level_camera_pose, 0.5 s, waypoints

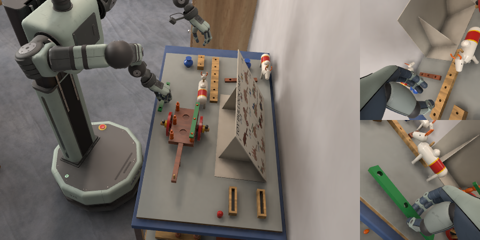R -55 1130 1013, 0 100 -1, 99 0 -15, 12, tips 13 26 104, 19 51 105, 6 50 106, -9 34 50. L 108 987 1227, 7 100 -3, -88 8 47, 22, tips 12 -22 104, 20 -57 106, 5 -57 105, -8 -34 56. Base. Camera 1171, 1 78 62, 100 -2 0
R486782503500600499599500485012t500500500i500500500m500500500r500500500 L527747557507600497412508547022t500500500i500500500m500500500r500500500 B500500500

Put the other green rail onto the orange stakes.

R489757493500600499599500485000t501507499i500498500m500496499r500500499 Lt500501500i500499500
